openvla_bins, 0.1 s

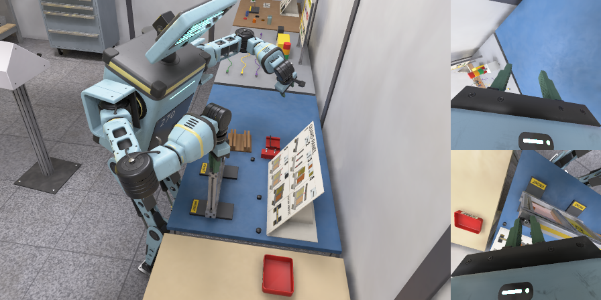R -39 58 1179, -6 78 62, -52 -56 65, 18. L 312 -301 1702, 24 26 93, -64 76 -4, 56. Base. Camera 1043, 6 -78 -63

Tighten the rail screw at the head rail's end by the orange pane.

128 128 128 128 124 125 43 128 128 128 128 128 128 131 128 128 128
